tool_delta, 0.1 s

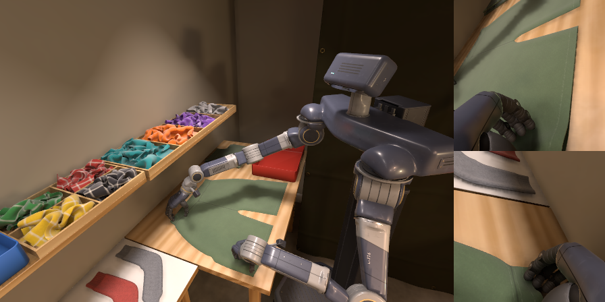R -284 785 856, -1 100 0, -93 -1 -37, 46, tips 15 16 124, 21 78 125, 4 76 125, -12 76 122, -28 76 109. L 34 785 587, 0 100 0, 24 0 -97, 48, tips 15 -15 124, 21 -78 125, 4 -78 125, -12 -76 122, -28 -74 109. Base. Camera 801, -3 46 89, 100 6 0

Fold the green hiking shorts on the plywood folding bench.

R500496502501500500492t500504500i500495500m500495500r500495500l500495500 L500497502500500500492t500497500i500505500m500505500r500505500l500505500 B500500500
